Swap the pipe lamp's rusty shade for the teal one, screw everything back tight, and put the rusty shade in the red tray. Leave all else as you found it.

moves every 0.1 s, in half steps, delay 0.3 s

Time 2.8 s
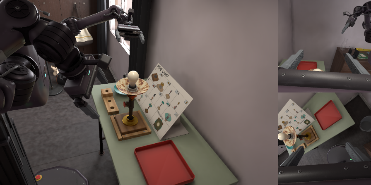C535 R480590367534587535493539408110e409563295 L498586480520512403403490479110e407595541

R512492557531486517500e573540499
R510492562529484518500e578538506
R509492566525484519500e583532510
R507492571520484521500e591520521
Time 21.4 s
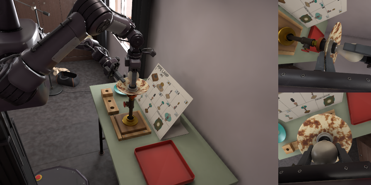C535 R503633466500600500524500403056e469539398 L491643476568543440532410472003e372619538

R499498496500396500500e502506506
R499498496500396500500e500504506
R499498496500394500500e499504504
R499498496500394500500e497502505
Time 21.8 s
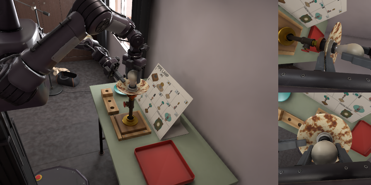C535 R503633466500600500587500451056e469539398 L491643476568543440532410472003e372619538

R499498496500394500500e497502505
R499498496500394500500e499502504
R499498496500396500500e499502504
R499498496501396502500
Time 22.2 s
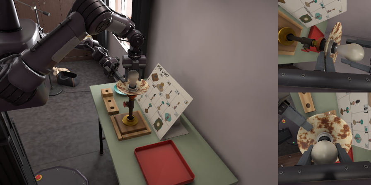C535 R503633466500600500596500530056e469539398 L491643476568543440532410472003e372619538

R499498496500394500500
R499498496500394500500
R499498496500402500513
R499498496500440500500
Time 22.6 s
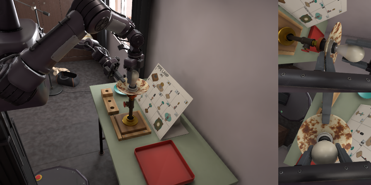C535 R503633466500600500544500590056e468537398 L491643476568543440532410472003e372619538

hold
R499500496500498500500
hold
R497498497
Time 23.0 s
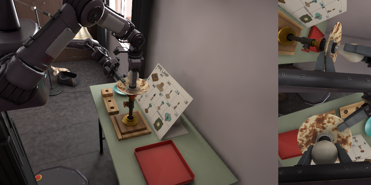C535 R503633466500600500479500598062e463534400 L491643476568543440532410472003e372619538

hold
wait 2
R499500496500546500500
R499500496500590500500
R499498496500604500500
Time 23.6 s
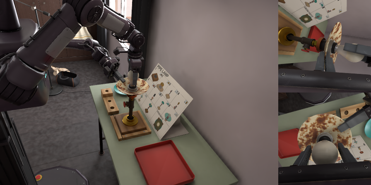C535 R503633466500600500478500598069e463534400 L491643476568543440532410472003e372619538

R499498498500606500500
R497498497500606500500
R499498496500604500500
R499500496499604498500
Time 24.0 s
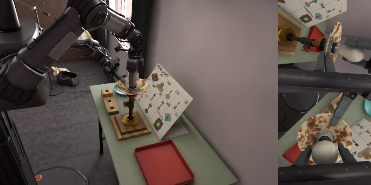C535 R503633466500600500532500595069e467536398 L491643476568543440532410472003e372619538

R497500497500604500500
R499498496500604500500
R499498496500604500500
R497500497500606500500
